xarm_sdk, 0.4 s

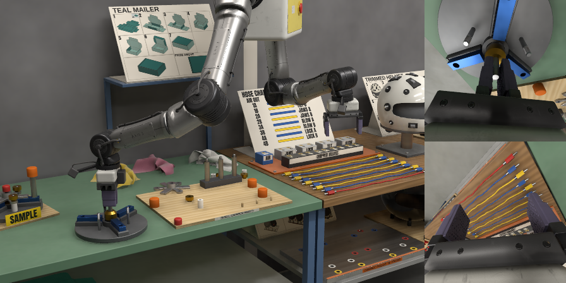R -253 -1 222, -4 -4 -100, 96 26 -5, 94. L 362 479 88, 0 0 -100, 30 -95 0, 11. Base. Camera -420 1914 672, 30 -92 -25, -95 -30 -2
right.set_servo_cartesian([-253.1, -0.5, 221.6, -176.9, 1.7, 105.0])
right.set_gripper_position(850)
left.set_servo_cartesian([362.1, 478.8, 87.9, -179.9, -0.2, 17.3])
left.set_gripper_position(102)
base.move(0.0, 0.0, 0.0)

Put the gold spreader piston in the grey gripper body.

right.set_servo_cartesian([-253.0, -0.3, 221.6, -176.9, 1.7, 105.0])
left.set_servo_cartesian([362.3, 478.6, 73.1, -180.0, -0.3, 17.3])
left.set_gripper_position(3)
base.move(0.1, 0.1, 0.0)
